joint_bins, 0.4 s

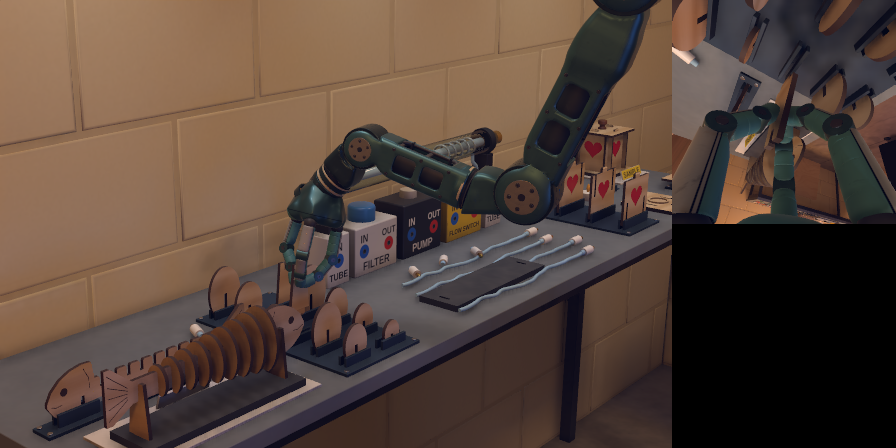R joints 10 16 92 3 -63 -155, 560 -34 116, 16 30 -94, -88 48 0, 0, tips 0 -13 152, 5 3 150, -5 3 151. Torso joints 833. Base. Camera 125 1584 711, 22 -93 -29, -97 -23 0

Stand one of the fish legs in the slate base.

151 119 170 127 94 131 71 129 128 129 128 127 127 128 128 128 128 128 128 128
